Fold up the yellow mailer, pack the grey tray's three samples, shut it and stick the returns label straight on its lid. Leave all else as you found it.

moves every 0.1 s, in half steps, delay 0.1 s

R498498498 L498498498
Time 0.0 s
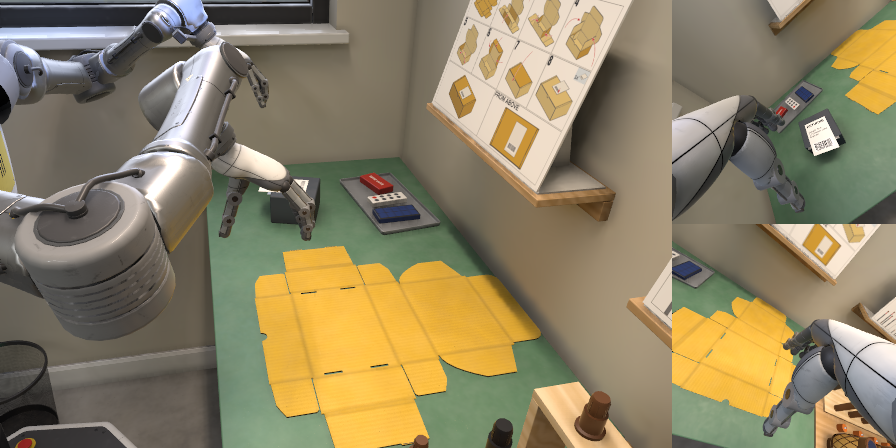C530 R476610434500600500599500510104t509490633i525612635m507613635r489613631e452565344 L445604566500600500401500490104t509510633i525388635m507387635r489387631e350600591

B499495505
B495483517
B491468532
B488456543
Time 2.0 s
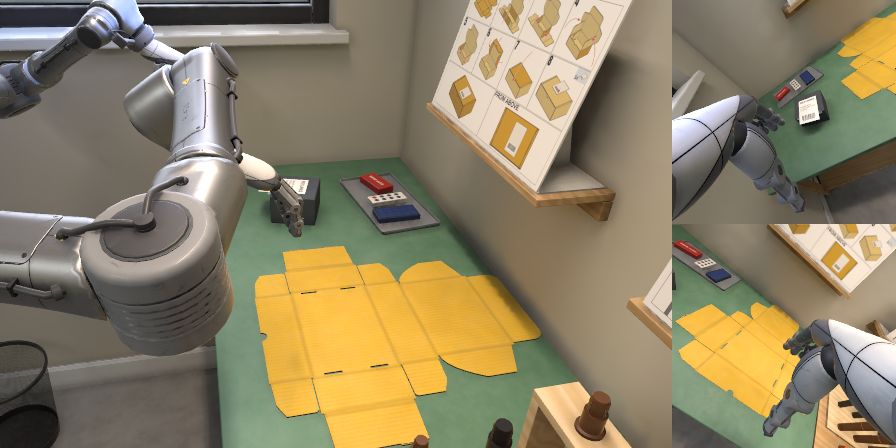C530 R471609432500600500595500530104t509490633i525612635m507613635r489613631e466564339 L415603555500600500405500470104t509510633i525388635m507387635r489387631e316600561

R499458496e500460500 L497456495e502458500
R496468497e500470500 L496466497e502466500
R498480498 L498480498
hold
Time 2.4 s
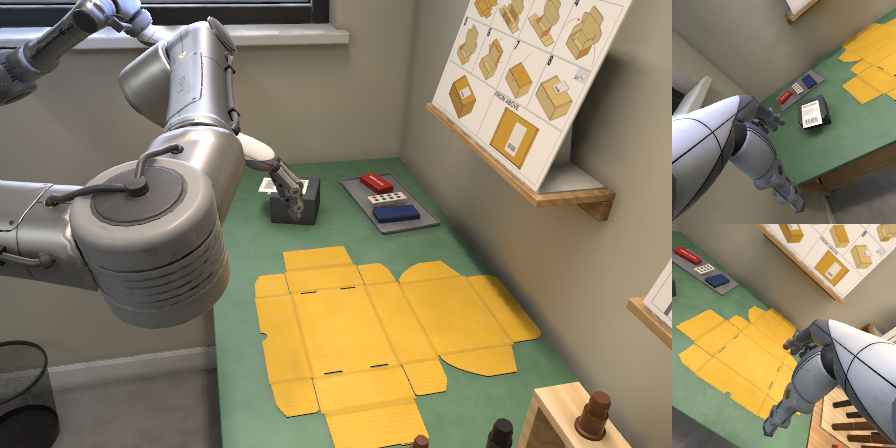C530 R471601432500600500595500530104t509490633i525612635m507613635r489613631e466557339 L414595555500600500405500470104t509510633i525388635m507387635r489387631e316592561

hold
hold
hold
hold
R496500499502500500500
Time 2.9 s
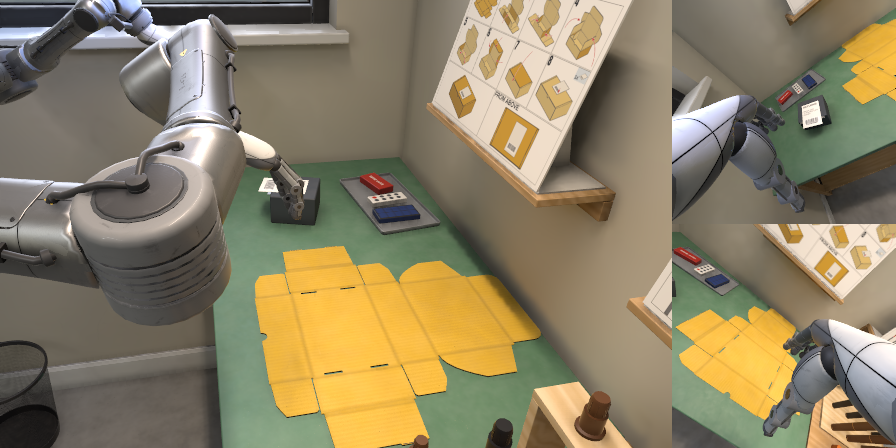C530 R471601432500600500595500530104t509490633i525612635m507613635r489613631e466556339 L415595555500600500405500470104t509510633i525388635m507387635r489387631e316592561

R491502503507502505500
R486506508514506513500e499508494
R477510514521508518500e500508490
R470510521530512525500e497514483
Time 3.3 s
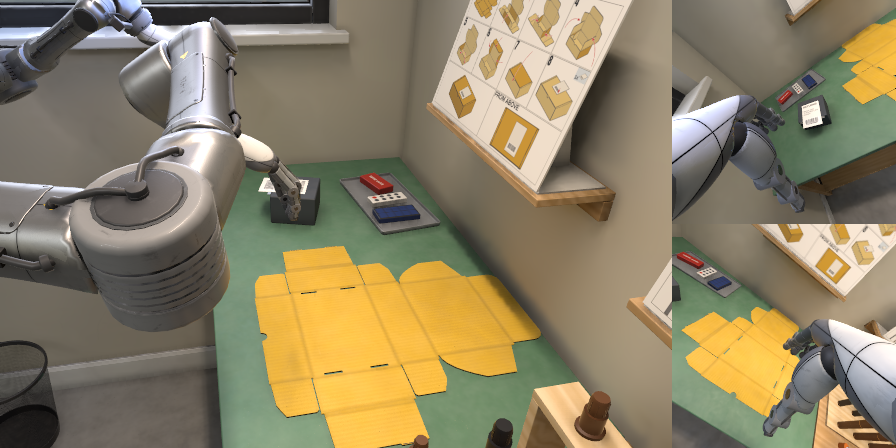C530 R470602434496600505596503528104t509490633i525612635m507613635r489613631e466557338 L415595555500600500405500470104t509510633i525388635m507387635r489387631e316592561

R461508526537516535500e496520477
R454504531543522546500e492528474
R447496536549528555500e491532468
R443486539556536566500e488536465
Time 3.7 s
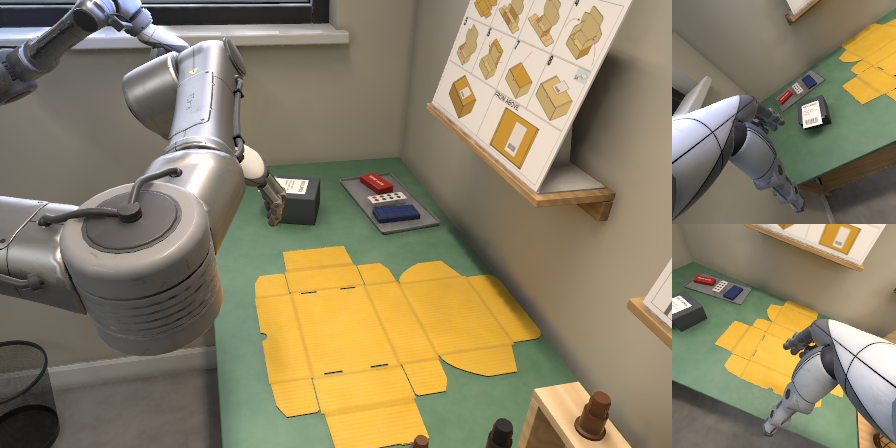C530 R461604441475592530596520520104t509490633i525612635m506613635r489613631e465561334 L415595555500600500405500470104t509510633i525388635m507387635r489387631e316591561

R440476541558542579500e487542467
R444458543557546593500e486548465
R447448540555550609500e483560469
R455432537552554624500e482562477
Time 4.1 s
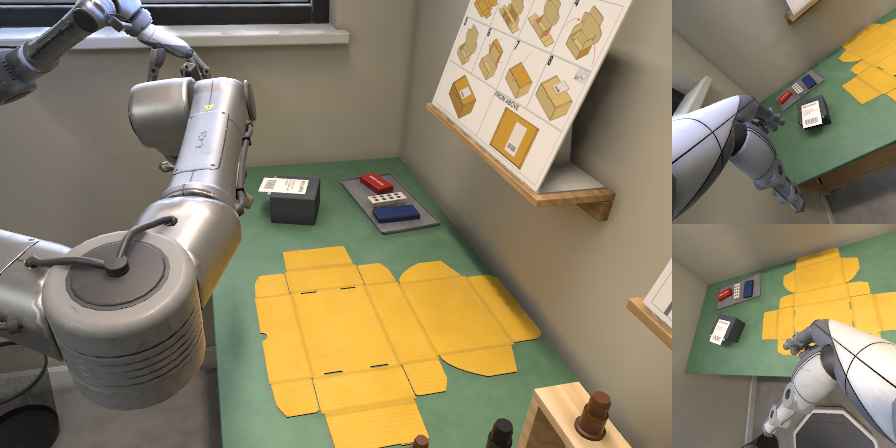C530 R448597452450549571577563510104t509490633i525612635m506613635r489613631e462568328 L414596555500600500405500470104t509510633i525388635m507387635r489387631e316592561

R464428532547554642500e479578482
R481426529540552659500e475594490
R506430523533550674500e472602499
R538440517529546686500e466608506
